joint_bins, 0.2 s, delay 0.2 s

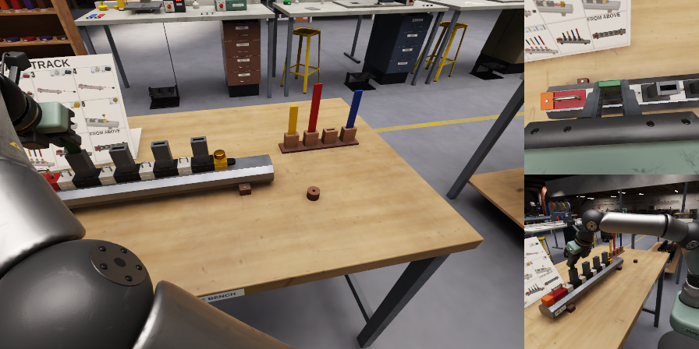R joints -82 40 -61 60 14 64 35, 533 465 1030, 61 1 -79, 2 -100 0, 23. Torso joints 309. Base. Head -10 41. Camera 16 136 1329, 74 -13 -66, -17 -99 0

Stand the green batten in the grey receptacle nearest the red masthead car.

128 127 128 127 128 129 128 0 128 128 128 128 128 128
